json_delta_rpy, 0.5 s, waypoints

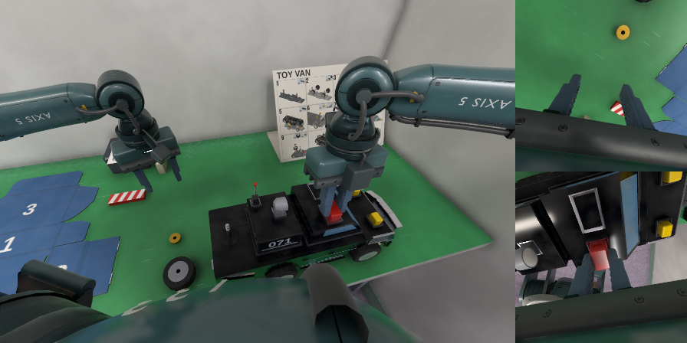R 354 -52 197, -15 -8 -99, 49 -87 0, 21. L 358 320 150, 0 0 -100, -74 68 0, 56. Base. Head 16 46. Camera 107 22 512, 67 19 -72, 27 -96 0

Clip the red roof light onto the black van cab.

{"right": {"position": {"x": 0.5, "y": 0.3, "z": -18.1}, "rotation": {"roll": 0.0, "pitch": -0.1, "yaw": 0.0}, "grip": 0.00}, "left": {"position": {"x": -0.1, "y": 0.2, "z": 0.0}}, "base": {"forward": 0.1, "left": -0.1, "turn_left": 0.0}, "head": {"pan": -0.1, "tilt": 0.0}}
